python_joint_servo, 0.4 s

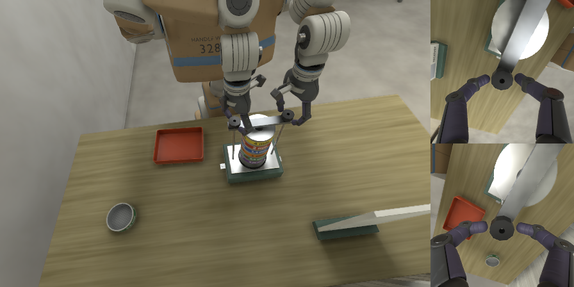R joints 131 -4 -114 77 -74 44 152, 406 -73 302, 0 0 -100, 96 29 0, 42, tips 0 -30 130, 0 29 131. L joints 143 -10 -142 78 -35 60 -158, 431 80 318, 0 0 -100, -96 -29 0, 40, tips 0 28 146, 0 -28 147. Torso joints 466. Base. Camera 720 -190 774, -49 8 -87, 27 96 -6
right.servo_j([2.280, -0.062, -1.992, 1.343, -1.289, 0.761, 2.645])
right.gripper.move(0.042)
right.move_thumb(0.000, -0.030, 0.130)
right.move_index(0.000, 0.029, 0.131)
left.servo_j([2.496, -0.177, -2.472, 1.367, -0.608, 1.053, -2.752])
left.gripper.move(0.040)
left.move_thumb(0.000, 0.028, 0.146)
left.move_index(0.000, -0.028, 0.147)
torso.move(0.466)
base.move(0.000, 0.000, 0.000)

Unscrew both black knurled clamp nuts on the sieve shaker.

right.servo_j([2.279, -0.063, -1.995, 1.339, -1.289, 0.762, 2.641])
right.gripper.move(0.013)
right.move_thumb(0.000, -0.015, 0.125)
right.move_index(0.000, 0.005, 0.121)
left.gripper.move(0.013)
left.move_thumb(0.000, 0.003, 0.137)
left.move_index(0.000, 0.006, 0.133)
